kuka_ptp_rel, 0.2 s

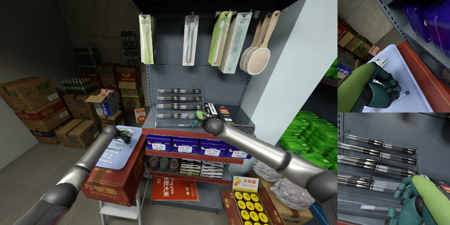R joints 67 36 -71 95 20 -52 88, 707 -91 1052, 44 39 -81, 90 -20 39, 10, tips 18 29 107, 18 64 107, 7 44 69, -10 41 61, -21 39 56. L joints 44 27 -25 58 37 -57 0, 712 343 836, -1 0 -100, -100 8 1, 0, tips 15 -44 124, 23 -51 125, 6 -51 125, -10 -42 57, -22 -41 52. Camera 139 6 1473, 84 6 -53, 7 -100 0

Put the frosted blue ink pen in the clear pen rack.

R: PTP_REL {A1 0.13, A2 3.84, A3 0.61, A4 5.27, A5 -0.90, A6 -0.86, A7 -1.11}
R: GRIP(11.1)
R: SET_thumb({thumb_x -0.5, thumb_y -1.6, thumb_z -0.2})
R: SET_index({index_x -0.4, index_y 1.6, index_z 0.0})
R: SET_middle({middle_x 0.0, middle_y -0.8, middle_z 1.8})
R: SET_ring({ring_x 0.0, ring_y -0.8, ring_z 1.6})
R: SET_little({little_x -0.3, little_y -0.1, little_z 1.5})
L: PTP_REL {A1 0.00, A2 0.03, A3 0.00, A4 0.10, A5 -0.02, A6 -0.07, A7 0.05}
L: SET_ring({ring_x 0.1, ring_y -0.6, ring_z -1.1})
